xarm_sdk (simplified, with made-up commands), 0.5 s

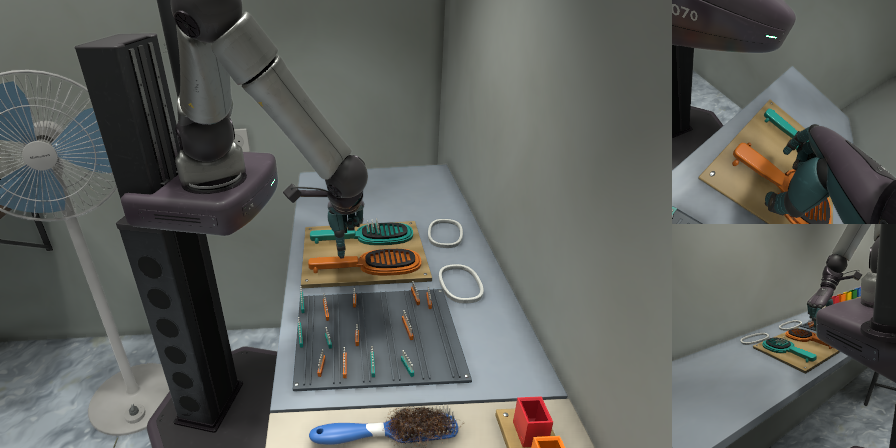R 334 9 74, 0 0 -100, -32 95 0, 39, tips 15 9 124, 15 84 125, 7 44 74, -10 41 66, -21 39 59. Base. Camera 604 -876 647, -26 83 -49, 96 27 -6
arm.set_servo_cartesian([334.2, 8.8, 74.0, 180.0, 0.1, -161.1])
arm.set_gripper_position(349)
arm.move_thumb(15.0, 9.3, 124.4)
arm.move_index(14.5, 83.8, 125.0)
arm.move_middle(6.6, 43.5, 73.7)
arm.move_ring(-9.9, 40.6, 65.6)
arm.move_little(-21.4, 39.2, 59.5)
base.move(0.0, 0.0, 0.0)

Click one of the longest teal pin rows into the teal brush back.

arm.set_servo_cartesian([294.1, -108.4, 64.8, 180.3, -0.1, -159.0])
arm.set_gripper_position(353)
arm.move_thumb(15.0, 8.8, 124.4)
arm.move_index(14.6, 84.0, 125.0)
arm.move_middle(6.6, 43.6, 73.6)
arm.move_ring(-10.0, 40.7, 65.3)
arm.move_little(-21.2, 39.3, 59.5)
base.move(0.0, 0.1, 0.0)
